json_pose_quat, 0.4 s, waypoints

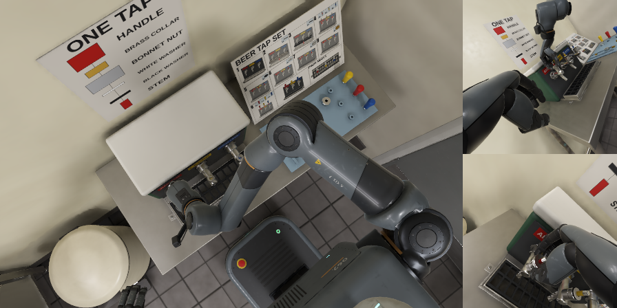R 475 106 985, 0 1 -100, 100 0 0, 22, tips 16 27 123, 25 66 124, 6 66 124, -13 42 57. L 329 371 976, 37 -39 -84, -61 59 -54, 22, tips 17 -27 123, 25 -66 124, 6 -66 125, -14 -66 121. Base. Camera 316 44 2107, 15 -13 -98, -65 -76 0
{"right": {"position": [0.475, 0.106, 0.985], "rotation": [0.006, -0.708, -0.706, -0.003], "gripper": 0.022, "thumb": [0.016, 0.027, 0.123], "index": [0.025, 0.066, 0.124], "middle": [0.006, 0.066, 0.124], "ring": [-0.013, 0.042, 0.057]}, "left": {"position": [0.329, 0.371, 0.976], "rotation": [0.100, -0.371, 0.886, -0.260], "gripper": 0.022, "thumb": [0.017, -0.027, 0.123], "index": [0.025, -0.066, 0.124], "middle": [0.006, -0.066, 0.125], "ring": [-0.014, -0.066, 0.121]}, "base": [0.000, 0.000, 0.000]}

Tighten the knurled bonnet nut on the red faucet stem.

{"right": {"position": [0.477, 0.105, 0.986], "rotation": [0.000, -0.943, -0.332, -0.001], "gripper": 0.008, "thumb": [0.019, 0.042, 0.119], "index": [0.024, 0.059, 0.122], "middle": [0.006, 0.060, 0.122], "ring": [-0.013, 0.043, 0.057]}, "left": {"position": [0.331, 0.370, 0.976]}}
